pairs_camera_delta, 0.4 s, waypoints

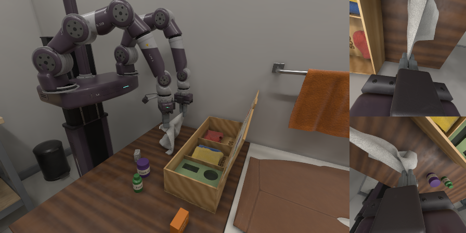R -43 39 806, 2 91 41, 31 39 -87, 5. L 49 -14 952, 1 91 41, -86 -19 46, 7. Base. Camera 532, -1 -91 -41

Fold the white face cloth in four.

R: position x=+28 y=+26 z=-8 rotation rx=-1.2 ry=-0.7 rz=+0.1 grip=-1 | L: position x=+30 y=+24 z=-7 rotation rx=-0.1 ry=+0.1 rz=-0.2 grip=-3 | base forward=+0 left=+0 turn_left=+0.0
